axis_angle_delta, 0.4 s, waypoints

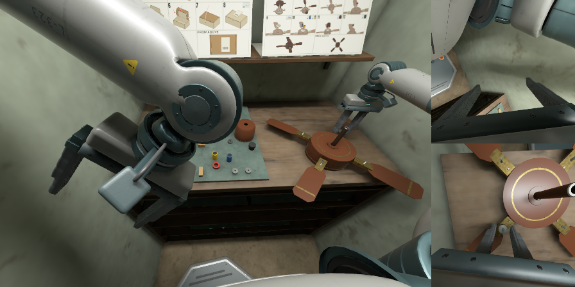R 547 -687 73, -1 0 -100, 33 95 0, 38. L 276 147 290, 2 71 -70, 30 67 68, 128. Base. Camera 133 -19 556, 67 -13 -73, -19 -98 0

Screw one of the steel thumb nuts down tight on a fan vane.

right position: 0.0 0.0 -0.1; rotation: 0.28 0.39 0.88 0.2; gripper: 0.0
left position: 0.0 0.0 0.0
base: 0.0 0.0 0.0
